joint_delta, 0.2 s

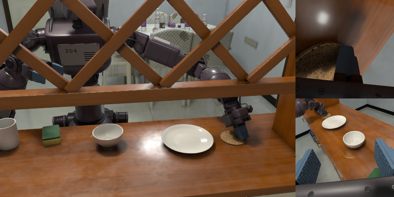R joints 44 27 -1 143 -122 70 0, 541 -83 235, 52 84 -16, 85 -52 3, 94. L joints 39 71 -10 75 53 -55 -63, 744 641 21, 60 24 -76, 71 27 65, 0. Torso joints 152. Camera 1603 134 629, -89 13 -44, 14 99 1

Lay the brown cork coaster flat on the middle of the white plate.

R503501502503500502503500 L534501491489503478494501
